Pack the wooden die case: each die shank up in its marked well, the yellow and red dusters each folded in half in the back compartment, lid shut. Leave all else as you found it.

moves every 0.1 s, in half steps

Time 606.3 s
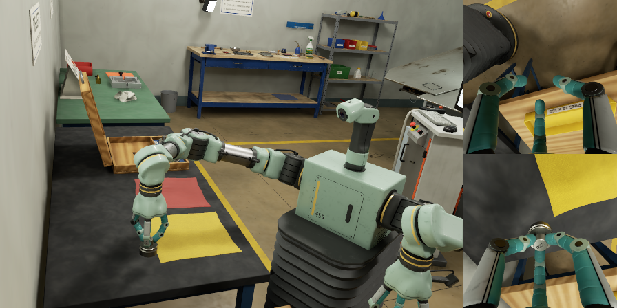C522 R452672500499600500591501459017t500484645i515509645m486508645e476622566 L598659419500600500553500415049t500533647i528484646m472484646e666618422

R447462665501420498500
R447466665500420500500t500526483
R448466663501418498500
R450466664500418500500
R449466662502418501500
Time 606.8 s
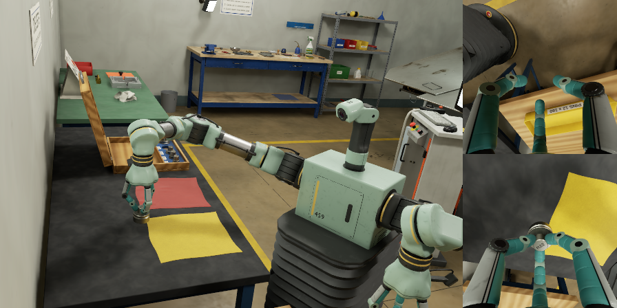C522 R441665532500600500599500513017t500484645i515509645m486508645e476618593 L597659419500600500553500415049t500533647i528484646m472484646e666618422

R452470656502416501500
R454476644502418501500
R467492612500438500500
R477504579500464500500
R490508543
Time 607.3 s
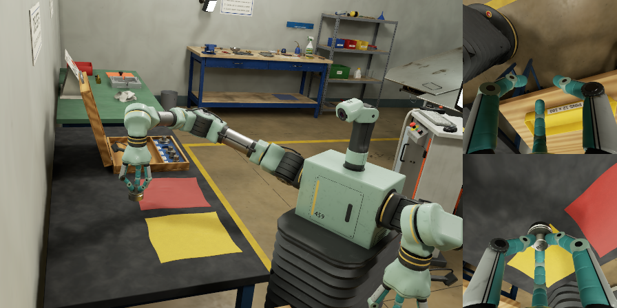C522 R432663559500600499582500558017t500484645i515509645m486508645e480618609 L597659419500600500553500415049t500533647i528484646m472484646e665618422

hold
R502496505502498501500i467480472
hold
hold
hold
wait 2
